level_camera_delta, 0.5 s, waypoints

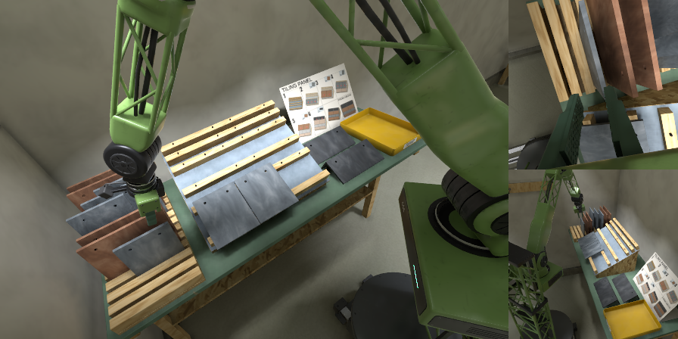R -365 495 412, -29 96 2, -49 -17 85, 27. Camera 712, -10 65 75, 99 15 0

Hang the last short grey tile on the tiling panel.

R446547494498500468500
